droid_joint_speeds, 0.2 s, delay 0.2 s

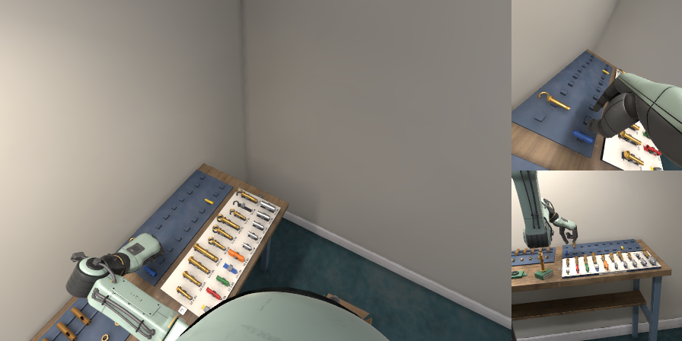R joints -78 12 94 -40 -99 87, 315 460 93, 7 11 -99, 96 -27 4, 10, tips 20 36 149, 21 77 150, 8 52 90, -13 48 79. Torso joints 783. Base. Camera 105 20 910, 63 18 -76, 27 -96 0

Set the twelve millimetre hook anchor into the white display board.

[0.06, 0.29, -0.65, 0.00, 0.38, 0.25, 0.91, 0.000, 0.000, 0.000, 0.000, 0.000, 0.000, 0.000, 0.000, 0.000, 0.000, 0.000, 0.000, 0.000, 0.000, 0.000, 0.00]
